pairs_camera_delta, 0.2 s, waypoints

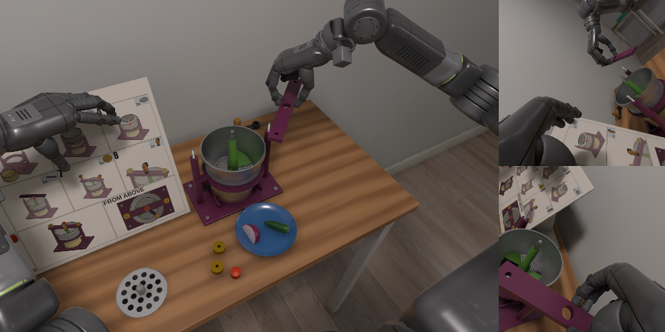R 82 -144 724, -5 66 75, -95 -26 16, 25, tips 15 25 124, 24 64 125, 7 64 125, -10 43 55, -22 42 51. L -275 -42 574, 16 23 96, -69 72 -6, 96, tips 15 12 123, 21 -106 124, 4 -106 125, -13 -107 122, -28 -104 102. Base. Camera 666, 2 -67 -75

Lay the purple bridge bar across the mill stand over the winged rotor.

R: position x=-22 y=-13 z=-41 rotation rx=-0.4 ry=+7.2 rz=+8.2 grip=-15 thumb thumb_x=+2 thumb_y=+18 thumb_z=-5 index index_x=-2 index_y=-8 index_z=-2 middle middle_x=+0 middle_y=-8 middle_z=-3 ring ring_x=+0 ring_y=+0 ring_z=+0 little little_x=+0 little_y=+0 little_z=+0 | L: position x=+0 y=+0 z=+0 rotation rx=+0.1 ry=+0.0 rz=-0.3 | base forward=+0 left=+0 turn_left=+0.0
